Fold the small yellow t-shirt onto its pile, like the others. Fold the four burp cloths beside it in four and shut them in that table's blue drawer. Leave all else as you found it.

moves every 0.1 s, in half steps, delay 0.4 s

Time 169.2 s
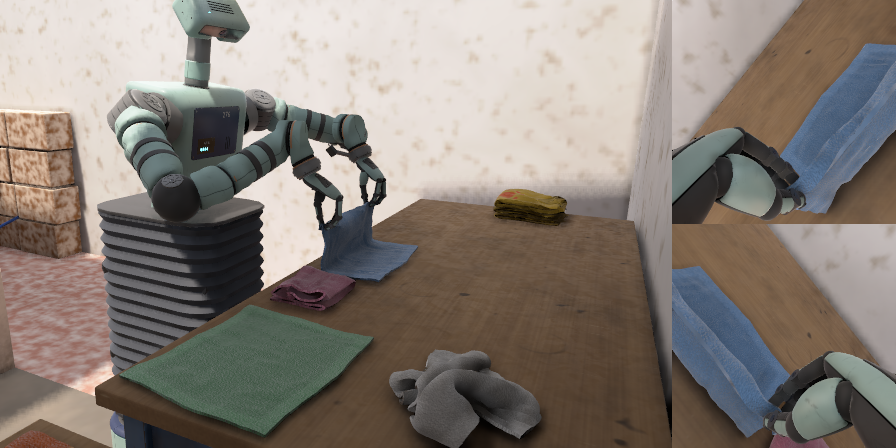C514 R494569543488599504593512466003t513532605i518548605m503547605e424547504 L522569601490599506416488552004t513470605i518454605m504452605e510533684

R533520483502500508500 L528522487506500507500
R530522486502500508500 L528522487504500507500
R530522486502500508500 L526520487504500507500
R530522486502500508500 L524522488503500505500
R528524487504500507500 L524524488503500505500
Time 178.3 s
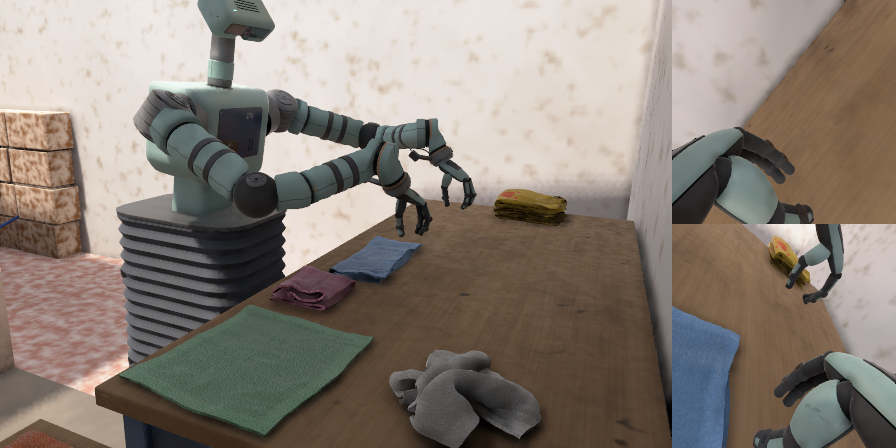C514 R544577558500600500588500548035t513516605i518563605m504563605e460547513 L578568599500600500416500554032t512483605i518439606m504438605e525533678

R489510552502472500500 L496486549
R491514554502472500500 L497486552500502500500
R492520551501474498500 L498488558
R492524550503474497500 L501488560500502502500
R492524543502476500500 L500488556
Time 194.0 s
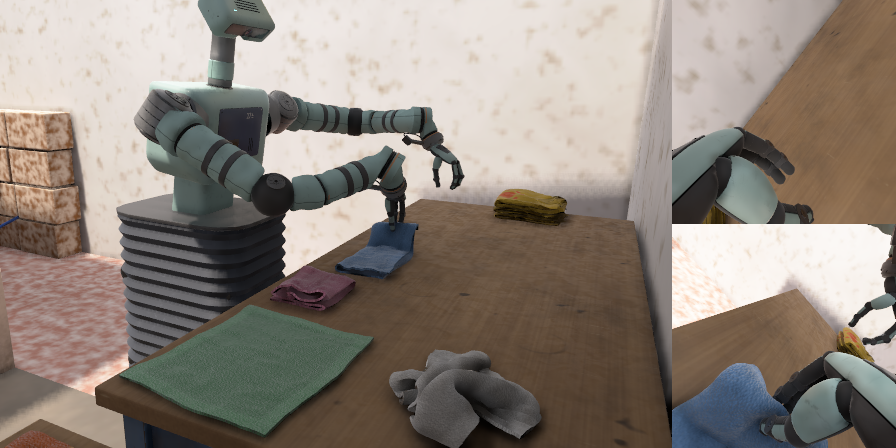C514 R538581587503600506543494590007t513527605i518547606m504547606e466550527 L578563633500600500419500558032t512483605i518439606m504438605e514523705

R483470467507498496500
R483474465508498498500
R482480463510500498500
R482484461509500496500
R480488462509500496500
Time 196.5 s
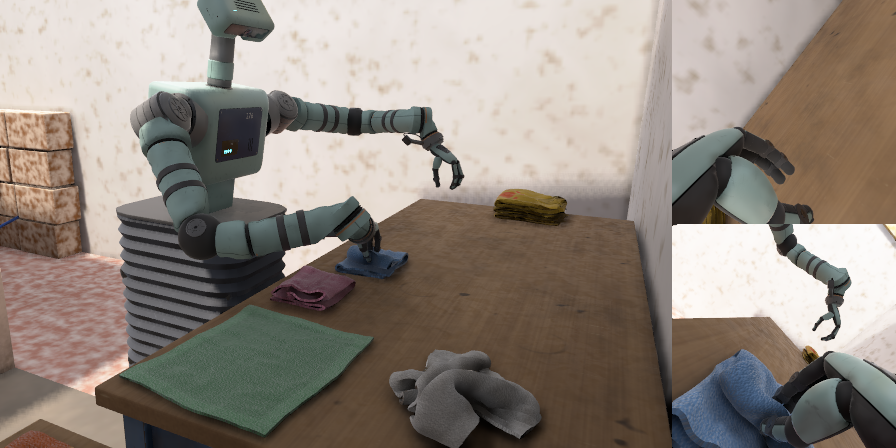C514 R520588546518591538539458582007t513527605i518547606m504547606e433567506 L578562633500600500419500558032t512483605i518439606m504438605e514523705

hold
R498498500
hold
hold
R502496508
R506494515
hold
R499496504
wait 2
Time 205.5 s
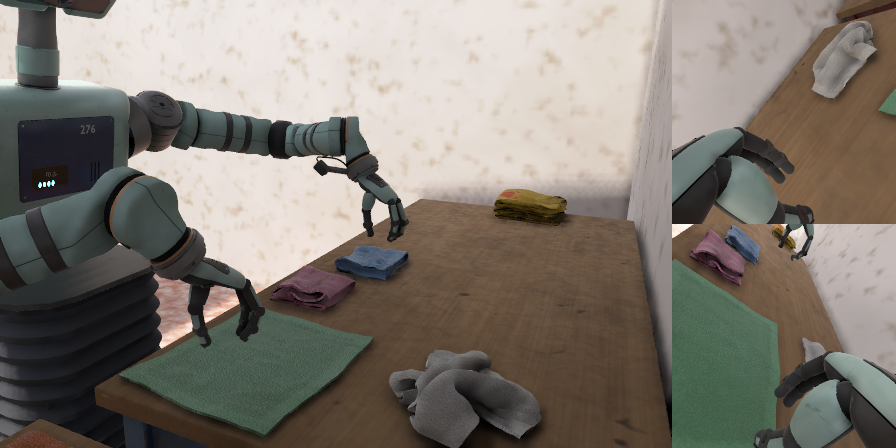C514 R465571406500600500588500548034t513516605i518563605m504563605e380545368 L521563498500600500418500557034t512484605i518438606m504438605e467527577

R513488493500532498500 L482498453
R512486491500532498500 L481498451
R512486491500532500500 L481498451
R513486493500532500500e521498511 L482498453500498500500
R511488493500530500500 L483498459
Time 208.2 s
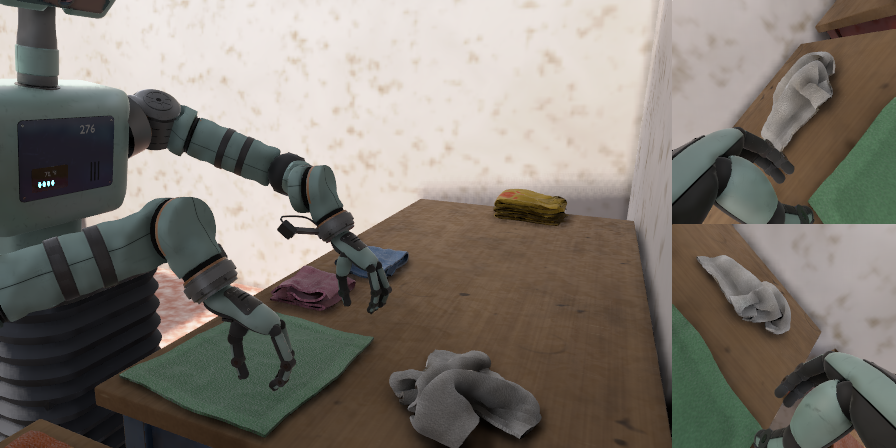C514 R477581398502600499592498462034t513516605i518563605m504563605e388549375 L510581455502600499415502552034t512484605i518438606m504438605e473542541

R498522500 L498522500
R499518502 L498518500
R498512500 L499512502
R498508500 L499508502
R498504500 L498504500
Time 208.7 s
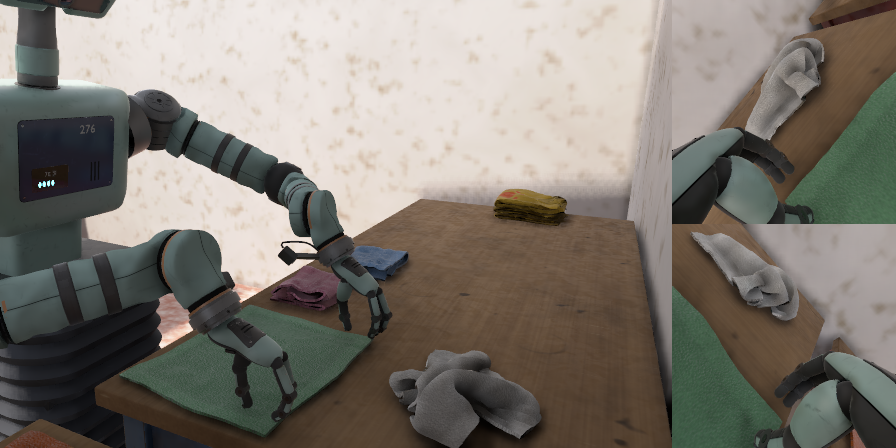C514 R478591398502600499590498457034t513516605i518563605m504563605e387554377 L510591453502600499415502552034t512484605i518438606m504438605e471546539

R498504500 L498502500
hold
Lt501501500
Rt500499500
Rt500502500i500498500m500498500 Lt501497500i500504500m500503500
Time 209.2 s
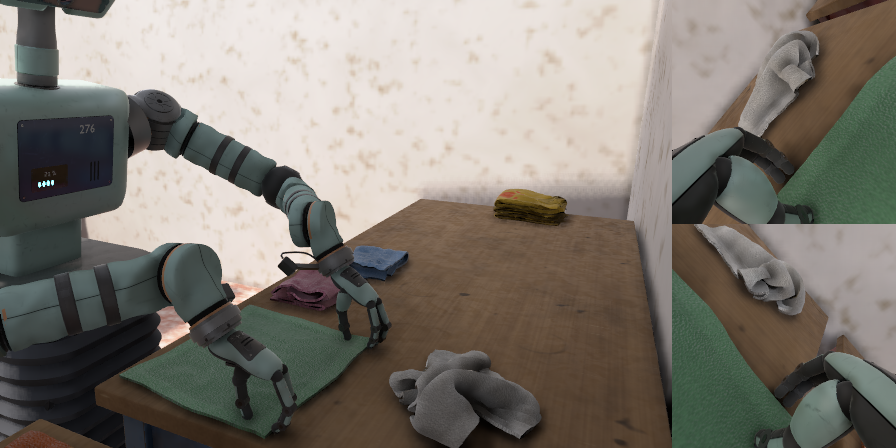C514 R478594398502600499590498457034t513517604i518563605m504563605e387555378 L510594453502600499415502552033t512483605i518438606m504438605e470548539

Rt500508500i500492500m500492500 Lt501492500i500509500m500508500
Rt500511500i500489500m500489500 Lt500488500i500513500m500512500
Rt500511500i500489500m500488500 Lt500488500i500509500m500512500
Rt501511500i500494500m500495500 Lt500490500i500507500m500505500
Rt501504500i500495500m500495500 Lt501495500m500504500
Rt501501500i500499500m500499500 Lt501499499i499503499m500501499
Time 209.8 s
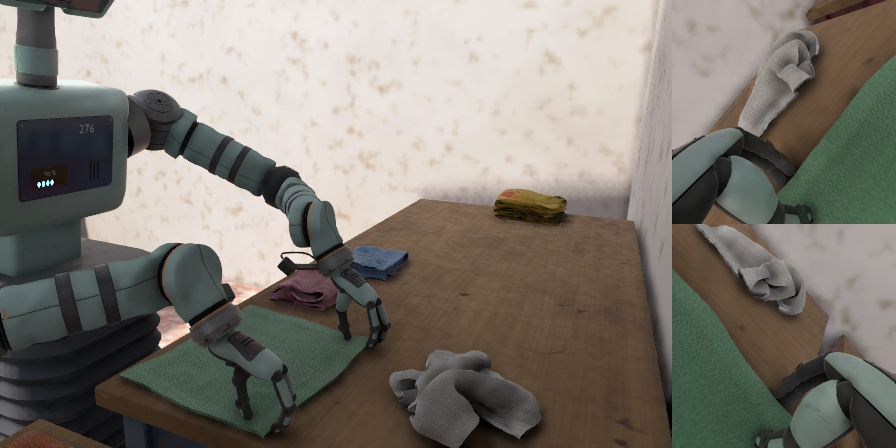C514 R478594398502600500590498457031t512517604i518561605m504561605e387555378 L510594453502600499415502553029t512482604i518441606m504440605e470548538

Rt502516495i499489497m500493498 Lt502485495i499512496m500507498
Rt504530486i499481491m500489495 Lt503474488i498519492m500510496
Rt505536479i499476487m500487493 Lt504473488i499518492m500510496
Rt505530483i500480489m501490495 Lt503477490i498514493m500507497
Rt504527486i500482491m501492496 Lt502481493i498511495m500505498
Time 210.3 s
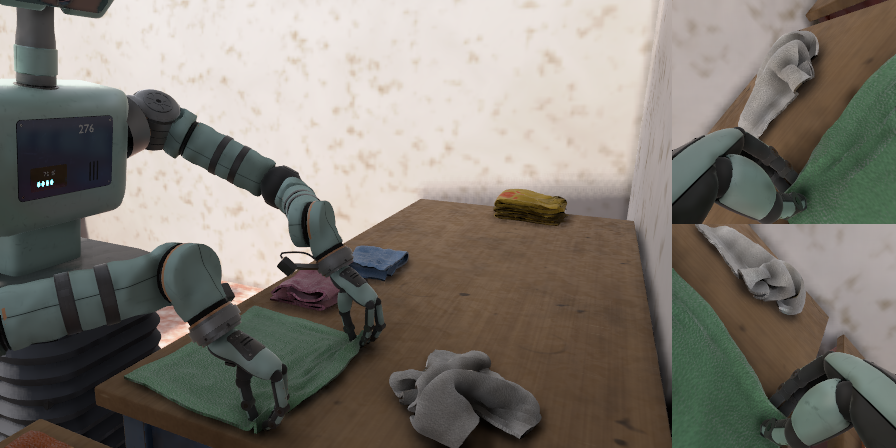C514 R478594398502600499590498457011t512526605i518550605m504550605e387555378 L510594453502600499415502553008t512472605i518452606m504451605e470548538

Rt503524488i500483492m502493497 Lt502486495i499509496
Rt502521490i500485493m500494497 Lt500489497i497506498m501503499
Rt501517493i499488495m500494498 Lt501492498i498505498
Rt501513495i500490497m500496499 Lt500494499i499504499m500502500
Rt502510497i502492498m500497500 Lt500496499
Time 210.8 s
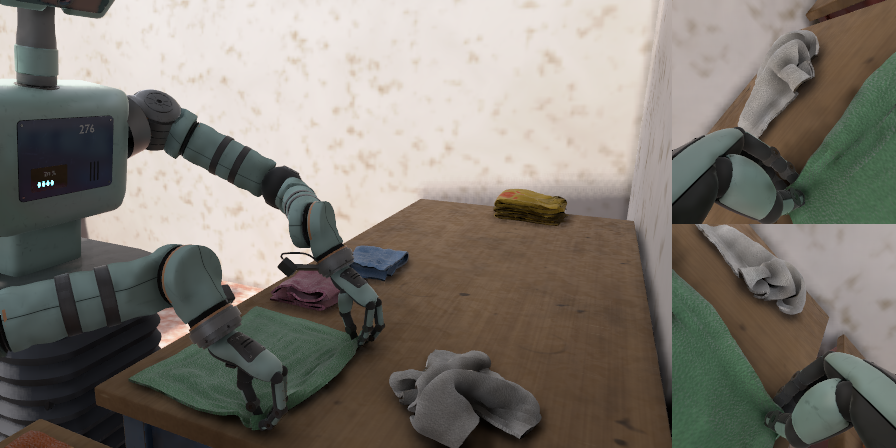C514 R478595398502600499590498457000t513533603i517545604m504545603e387555378 L510595453502600499415502552001t513469604i520456605m503454605e470548538

Rt500508498i500493498m501498500 Lt500497499i500504499m500501500
Rt500506499i500495499 Lm500502500
Rt500504499i500496499m500499500 Lt500497499i500503499m500501500
Rt500503499i500496499 Lt500498499
Ri500496499
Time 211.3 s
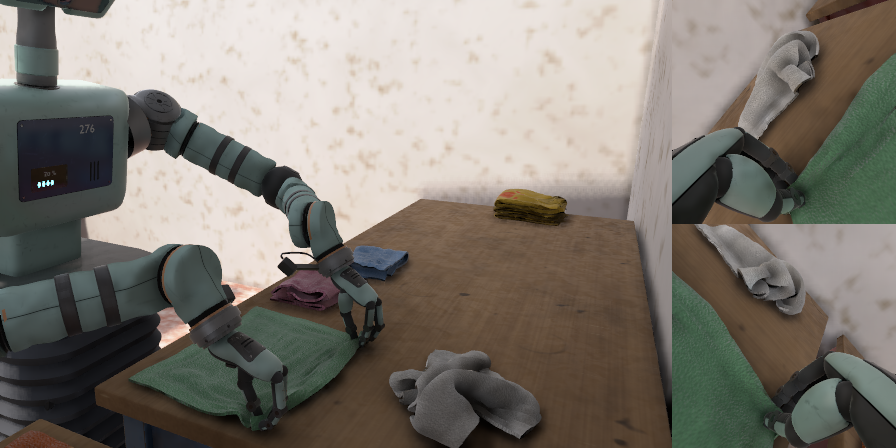C514 R478595398502600499590497457000t513532603i517546605m503544604e387555378 L510594453502600499415502552002t513469605i518454606m503454605e470548538

Rt499502500i500497499
Rm500499500 Lt500498500
Rt499501500
hold
R498500500 L499500502
R496496501 L499494502
R497488503 L497488503i499502499
R495480503 L495480503
R493472504 L493472504
R491472504500500498500 L491470504500500498500
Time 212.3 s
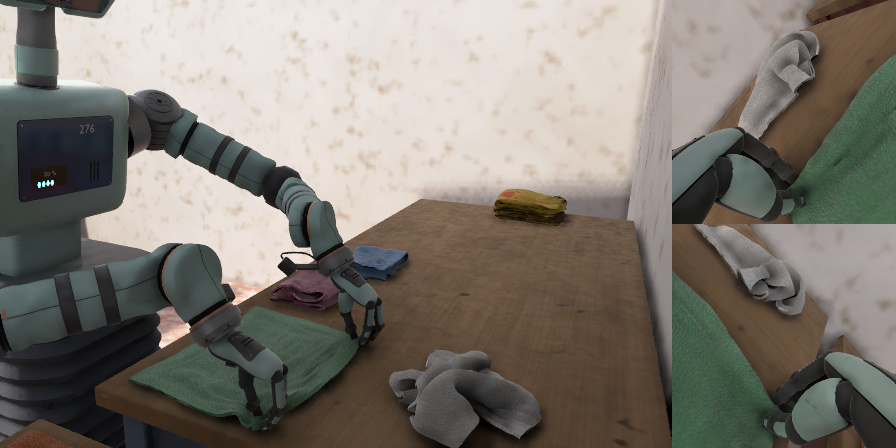C514 R478594398502600499590497457002t513532604i518547606m503545605e387555378 L510594453502600499415502552003t513470605i518454606m503454606e470548539

R489472505 L489472505
R487474505498502499500 L489474507497500497500
R489476507497502497500 L489476507
R491482506499500496500 L489482507500500498500
R491488504 L491488504500500498500
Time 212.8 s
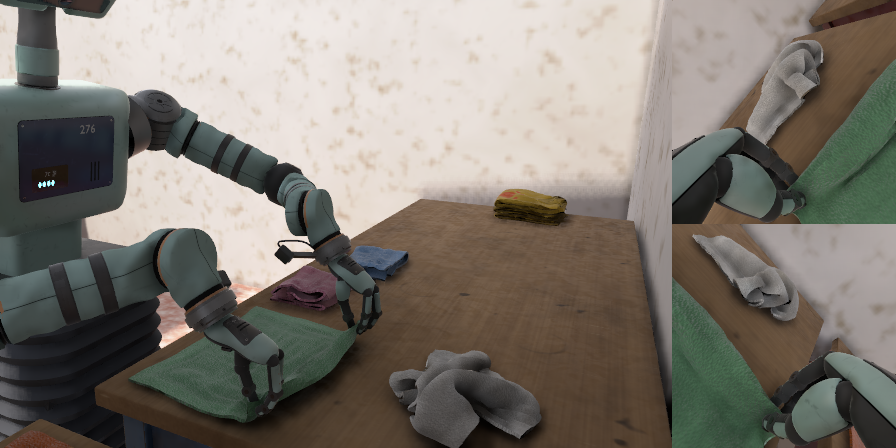C514 R477589399503600499590497457003t513531605i518547606m503545605e387554377 L509589454503600499415503553003t513470605i518454605m503454606e471546540

R495492503
L498496500
hold
R498498500
R496496501 L497494503
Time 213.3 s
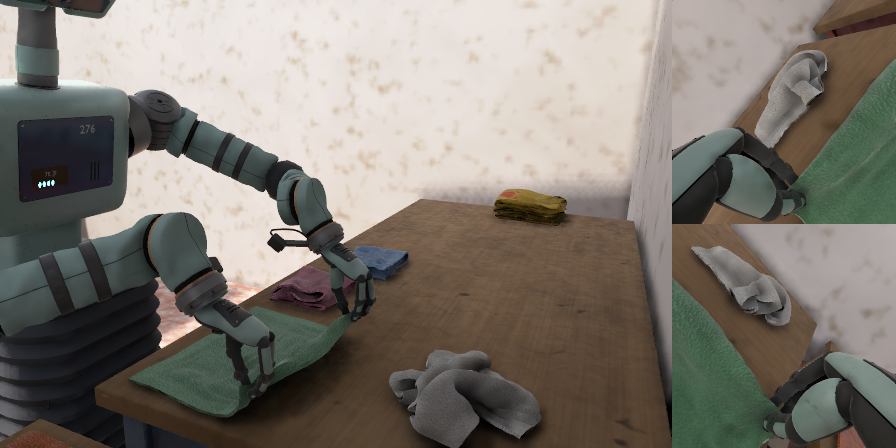C514 R474585400505600498590494457003t513531605i518547606m503545606e385553376 L507585455505600497415506552003t513470605i518454605m503454606e471545543

R493488504498500499500 L491486504500500498500
R487478507497500497500 L485478508497500497500
R480470511499500496500 L481472513497500497500
R475464515499498494500 L477466514497500497500
R473464517497498495500 L473464515497500495500
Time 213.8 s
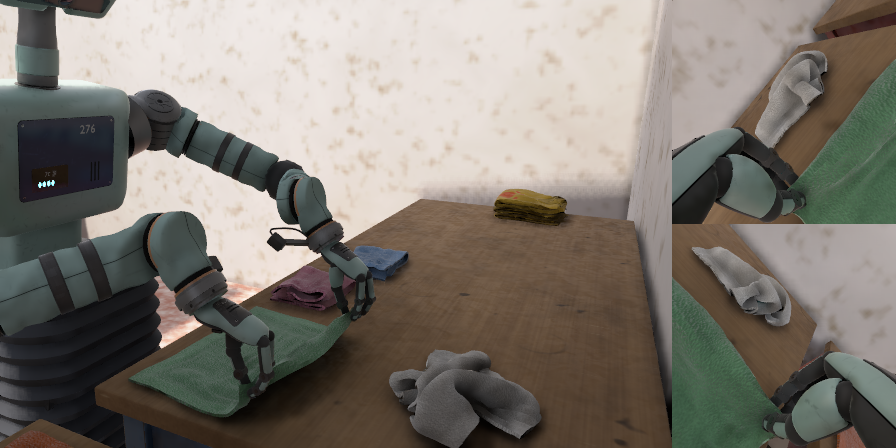C514 R474584400505600498590494457003t513531605i518547606m503545606e385553376 L506584455505600497415506552003t513470605i518454605m503454606e471545543

R471468516497500495500 L471466516497500495500
R469468516499500494500e491494490 L470470518497500495500e503490520
R468470519499500494500e491494490 L468472519497500495500
R468474520496498493500 L466474521496500493500
R466480521496498493500 L464478521496502493500
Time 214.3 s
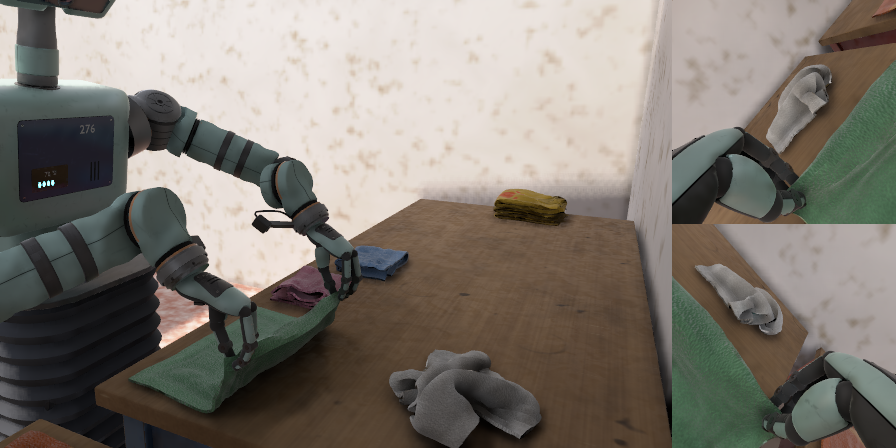C514 R469576403510599495590489458003t513531605i518547606m503545606e383552374 L501576459510599494415511552003t513470605i518454605m503454606e472544547

R462484522496500493500 L462484522496502493500
R460490522496500493500 L460490522496500493500
R460498522496500493500 L460498522496500493500
R460506522496498493500 L462506522496500493500
R462510522496498493500 L462512522496500493500
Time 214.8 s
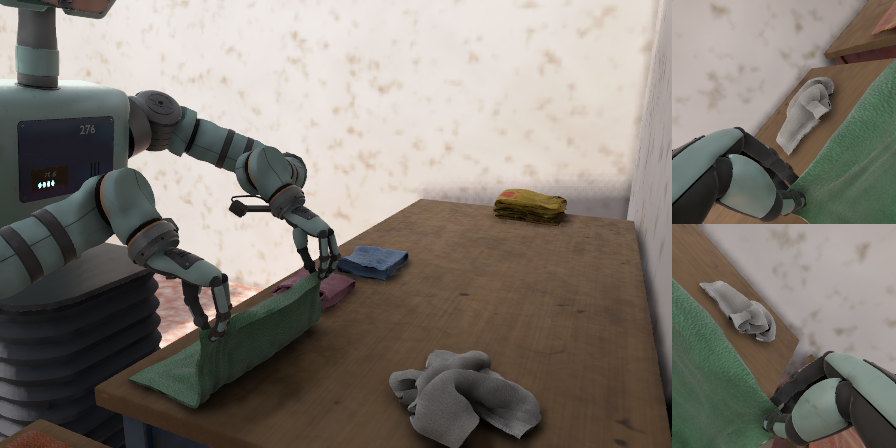C514 R460570408517598492589481459003t513531605i518547606m503545606e380552372 L492570464516598490417519552003t513470605i518454605m503454606e471543554

R466514521498500492500 L464516521496500493500
R468520520498500492500 L466520521497500495500
R468526520497500495500e476514504 L468524519497500495500
R470528518497498495500e476512502 L471528518497500495500
R471528516497498495500e474514503 L473530515497502495500
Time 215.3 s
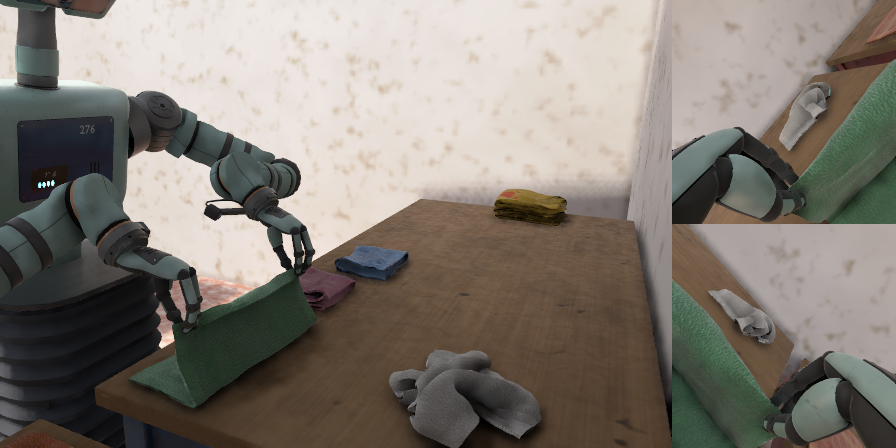C514 R450571414525596489588473461003t513531605i518547606m503545606e374557373 L482571470523596486419527551003t513470605i518454605m503454606e467547560

R473530515499500494500e474514504 L473532515497502495500
R477530514499500494500e476510504 L475530515497500495500
R478530512e480508503 L479528514
R482526511500500498500 L482526511499500496500
R487518507499500496500 L485520508
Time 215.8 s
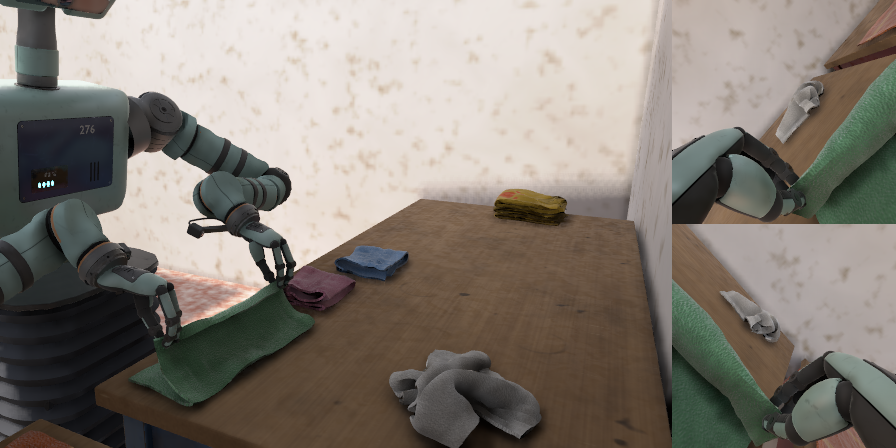C514 R442579419531594487586466462003t513531605i518547606m503545606e366562374 L474579475528594482421533551003t513470605i518454605m503454606e462553566

R491512504 L489512505500500498500
R493506504 L495504503
L498500500
Le506494499
hold
